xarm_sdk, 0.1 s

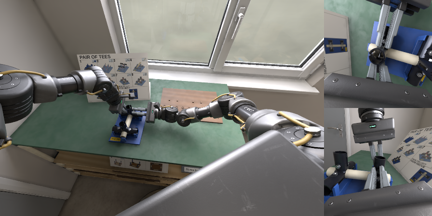R 590 -82 83, 53 85 0, 79 -49 35, 11. L 620 -34 83, 17 -21 -96, -82 51 -26, 8. Base. Camera 120 -32 655, 57 -27 -77, -43 -90 0
right.set_servo_cartesian([589.5, -81.9, 83.0, 89.7, -69.2, 148.4])
right.set_gripper_position(83)
left.set_servo_cartesian([619.7, -34.3, 83.3, -165.1, -4.6, -123.1])
left.set_gripper_position(65)
base.move(0.0, 0.0, 0.0)

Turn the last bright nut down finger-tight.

right.set_servo_cartesian([591.6, -84.1, 82.9, -89.7, -81.1, -32.1])
right.set_gripper_position(59)
left.set_servo_cartesian([619.4, -34.8, 83.5, -165.0, -4.6, -123.1])
left.set_gripper_position(3)
base.move(0.0, -0.1, 0.0)
